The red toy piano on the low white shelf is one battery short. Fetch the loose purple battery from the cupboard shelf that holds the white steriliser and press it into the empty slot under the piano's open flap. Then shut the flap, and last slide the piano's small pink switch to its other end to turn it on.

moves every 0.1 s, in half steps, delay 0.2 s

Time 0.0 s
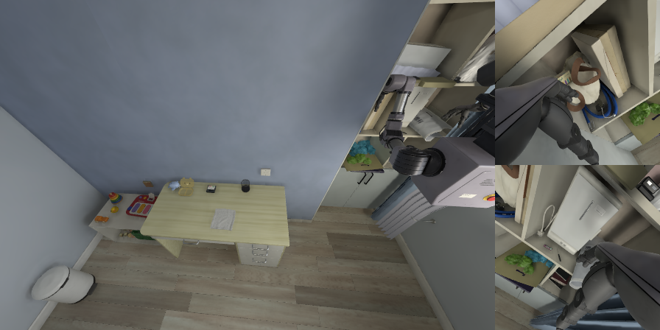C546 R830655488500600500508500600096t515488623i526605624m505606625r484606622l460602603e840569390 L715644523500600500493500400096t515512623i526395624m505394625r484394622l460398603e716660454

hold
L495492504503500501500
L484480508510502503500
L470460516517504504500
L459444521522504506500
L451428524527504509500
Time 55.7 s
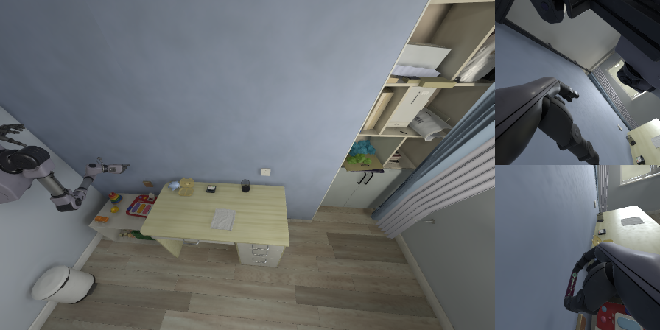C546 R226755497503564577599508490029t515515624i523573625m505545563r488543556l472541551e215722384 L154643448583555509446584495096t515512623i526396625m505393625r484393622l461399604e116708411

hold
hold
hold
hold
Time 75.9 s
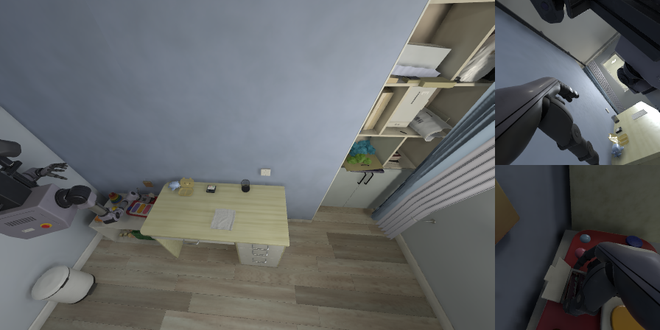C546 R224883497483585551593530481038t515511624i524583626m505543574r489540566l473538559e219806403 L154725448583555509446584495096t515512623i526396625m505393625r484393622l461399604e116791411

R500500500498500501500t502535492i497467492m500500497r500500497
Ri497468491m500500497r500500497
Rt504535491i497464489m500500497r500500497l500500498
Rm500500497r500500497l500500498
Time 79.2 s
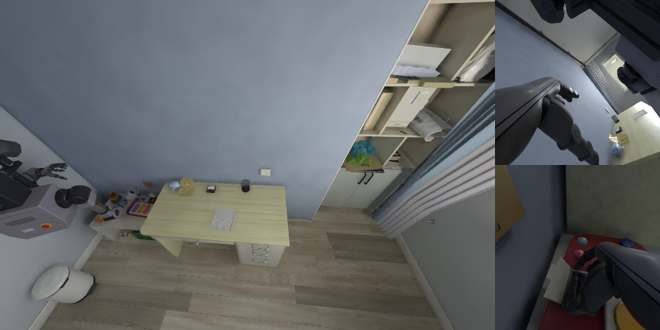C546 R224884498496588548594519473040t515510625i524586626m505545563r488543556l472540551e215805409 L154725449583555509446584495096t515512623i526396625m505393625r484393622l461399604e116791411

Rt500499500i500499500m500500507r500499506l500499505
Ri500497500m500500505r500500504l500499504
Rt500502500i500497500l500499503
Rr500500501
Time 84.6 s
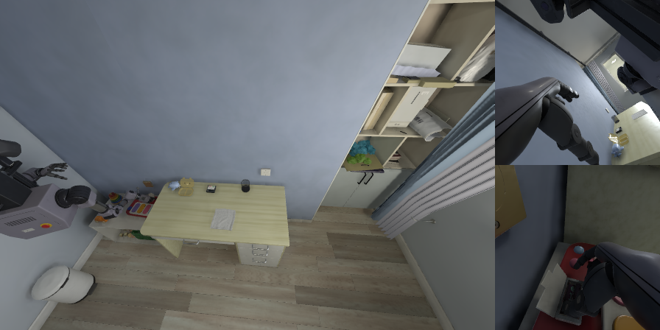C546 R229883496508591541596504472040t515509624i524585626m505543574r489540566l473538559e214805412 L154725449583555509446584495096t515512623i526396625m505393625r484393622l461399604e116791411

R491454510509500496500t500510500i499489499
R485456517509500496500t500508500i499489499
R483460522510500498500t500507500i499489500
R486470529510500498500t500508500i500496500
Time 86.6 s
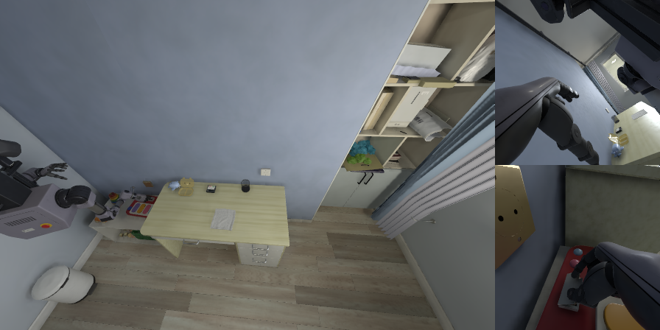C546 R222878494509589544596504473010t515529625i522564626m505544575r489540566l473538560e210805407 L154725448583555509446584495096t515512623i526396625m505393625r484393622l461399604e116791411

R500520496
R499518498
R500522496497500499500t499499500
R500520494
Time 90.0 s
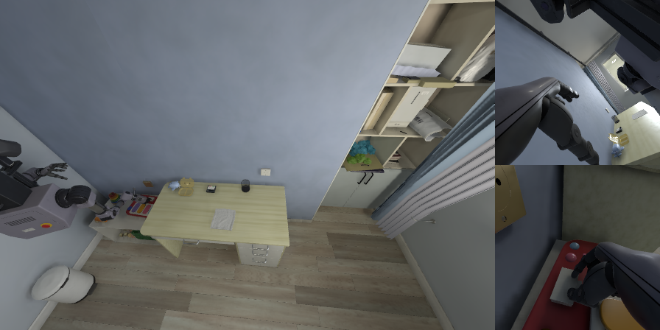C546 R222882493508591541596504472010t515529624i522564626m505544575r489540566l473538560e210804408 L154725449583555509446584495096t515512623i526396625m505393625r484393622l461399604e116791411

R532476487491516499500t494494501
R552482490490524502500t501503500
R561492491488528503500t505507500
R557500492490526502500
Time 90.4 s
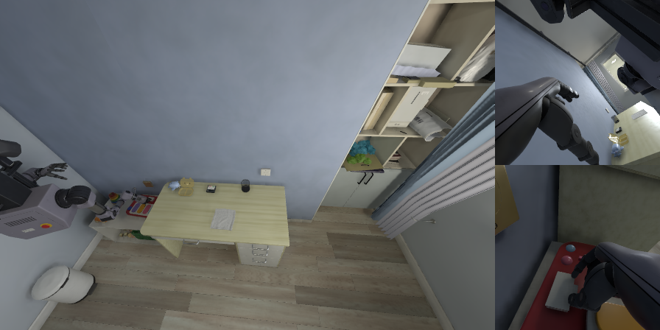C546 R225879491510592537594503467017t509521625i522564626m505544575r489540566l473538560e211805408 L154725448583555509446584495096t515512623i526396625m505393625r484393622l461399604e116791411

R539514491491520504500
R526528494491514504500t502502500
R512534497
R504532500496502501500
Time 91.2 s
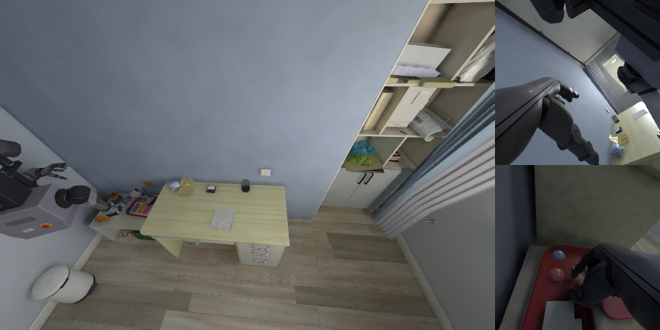C546 R238886488513596524585502448010t515529625i522564626m505544575r489540566l473538560e217804418 L154725448583555509446584495096t515512623i526396625m505393625r484393622l461399604e116791411

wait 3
Ri500501500
R500500500502500499500t500499500i500502500
R502500499t500496500i501505500
R504500499500500500500t500499500i500501500
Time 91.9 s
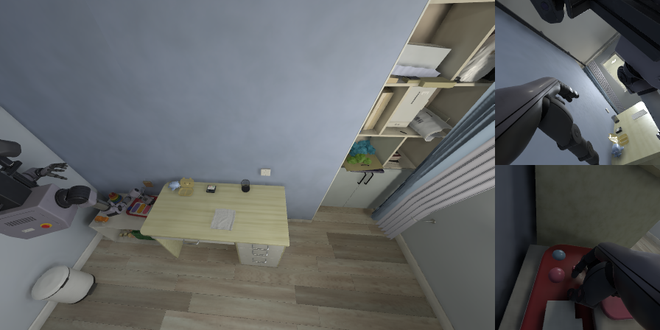C546 R238886488513596525585502448011t515529625i522564626m505544575r489540566l473538560e217804418 L154725449583555509446584495096t515512623i526396625m505393625r484393622l461399604e116791411

R504500500498500501500t500496500i500503500
R504500500t500499500i500501500
R504500500t500495500i501505500
R506500498t500492500i501510500
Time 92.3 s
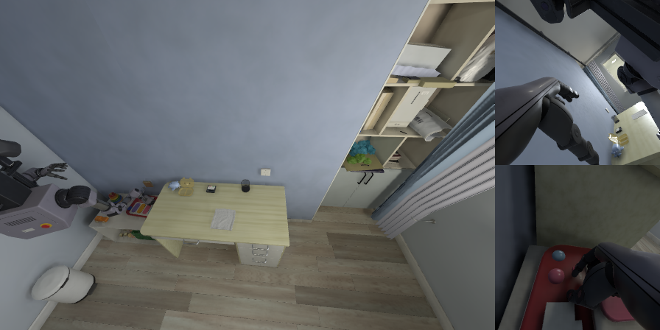C546 R239886488513596524585502448015t515525625i522566625m505544575r489540566l473538560e218804418 L154725449583555509446584495096t515512623i526396625m505393625r484393622l461399604e116791411

R506500500t500491500i501514500
R506500500502500499500t500490500i502516501
Rt499489500i502518501
Rt499490500
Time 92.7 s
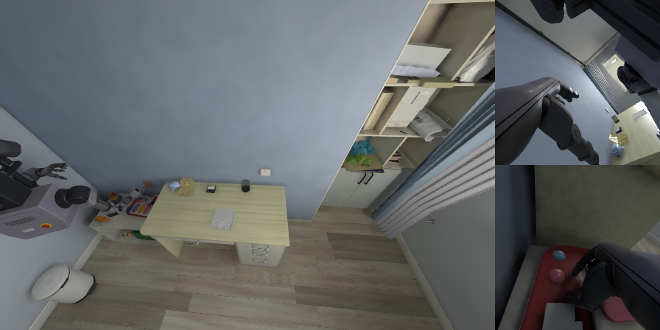C546 R240886488513596525585502448022t516521624i523574625m505544575r489540566l473538560e218804417 L154725449583555509446584495096t515512623i526396625m505393625r484393622l461399604e116791411

hold
Rt498489500
Rt498488500
R499502498499500498500i501510501
Rt497487500
Rt498498501i500503501
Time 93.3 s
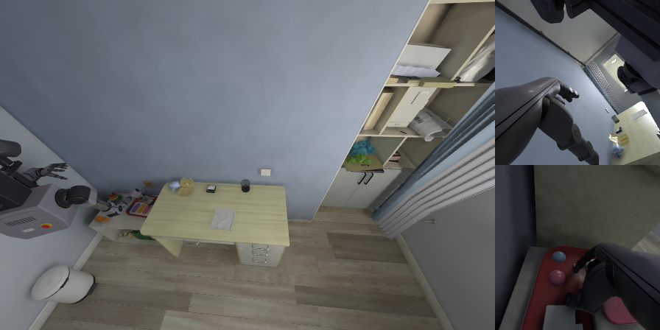C546 R240886488513596525585502448024t516520624i523575625m505544575r489540566l473538560e218804417 L154725449583555509446584495096t515512623i526396625m505393625r484393622l461399604e116791411

R498500501t499501501i500497501
R497492499t499509499i499491499m500500499r500500499l500500499
R499474498t501523494i498477494m500500497r500500497l500500497
R498458494502498499500t499500500i500499500m500499500r500499500l500499500
R496454489506496498500r500500501l500500501
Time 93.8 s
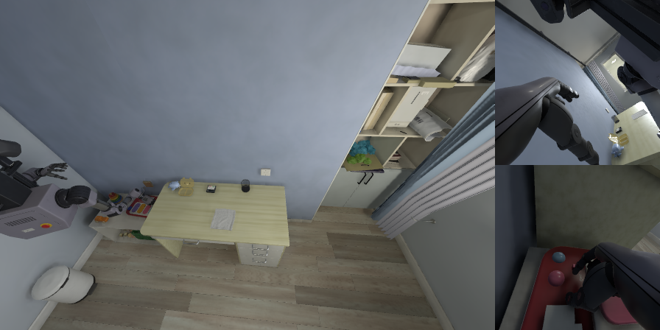C546 R239883488513596525585502448011t516529623i522565624m505544574r489540565l473538559e219804416 L154725449583555509446584495096t515512623i526396625m505393625r484393622l461399604e116791411

R490456480511494496500t499486503i501513503
R480458471519490493500t500490501i501509501
R475458465524486490500t500490500i501509500
R474462461526484490500t500489500i501510500
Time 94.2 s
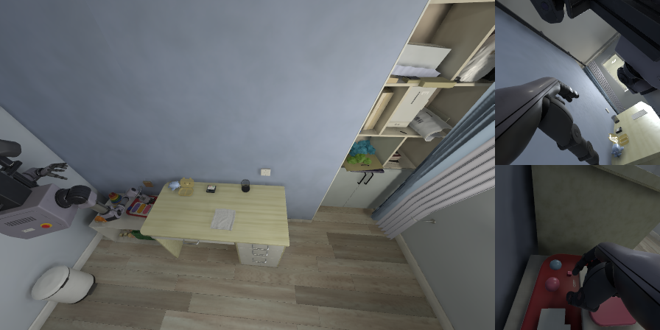C546 R238874485515593533588503452021t515521624i523572626m505543574r489540566l473538560e219806404 L154725449583555509446584495096t515512623i526396625m505393625r484393622l461399604e116791411

R476466466524486490500t500489500i501511500
R482474477520490492500t500489500i501511500
R489482487513494495500t500489500i501511500
R495490493507496497500t500490500i501510500
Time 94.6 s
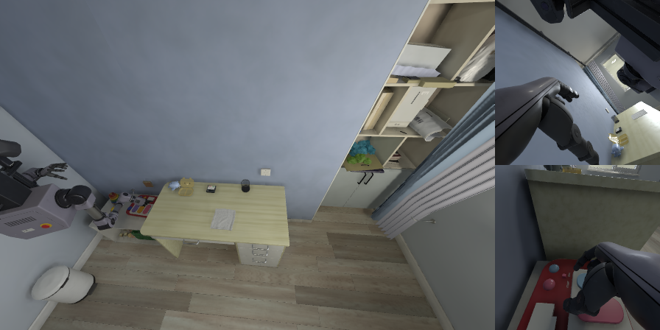C546 R233866478516586549592505461041t515508624i524585626m505543574r489540566l473538560e216805388 L154725448583555509446584495096t515512623i526396625m505393625r484393622l461399604e116791411

hold
hold
hold
hold
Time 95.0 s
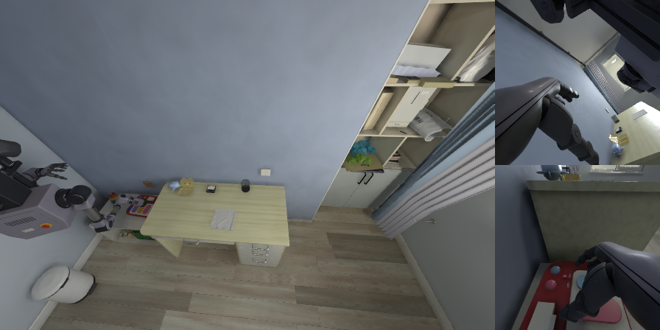C546 R232865477517584552593505463056t515498624i525595626m505543574r489540566l473538560e215805385 L154725448583555509446584495096t515512623i526396625m505393625r484393622l461399604e116791411

hold
hold
hold
hold
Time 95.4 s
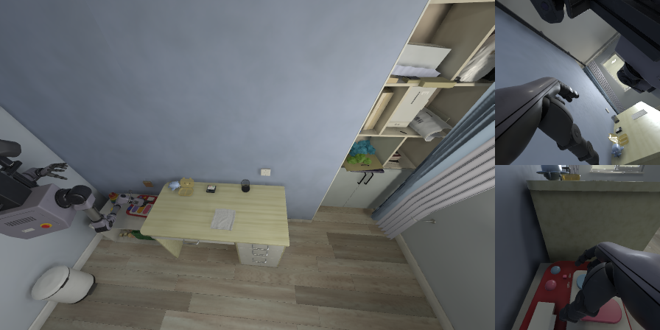C546 R232865478517584552593505463056t515498624i525595626m505543574r489540566l473538560e215805386 L154725448583555509446584495096t515512623i526396625m505393625r484393622l461399604e116791411

hold
hold
hold
hold
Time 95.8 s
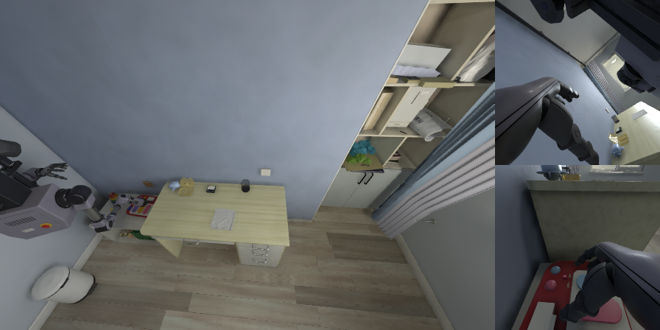C546 R232865478517584552593505463056t515498624i525595626m505543574r489540566l473538560e215805386 L154725448583555509446584495096t515512623i526396625m505393625r484393622l461399604e116791411

done
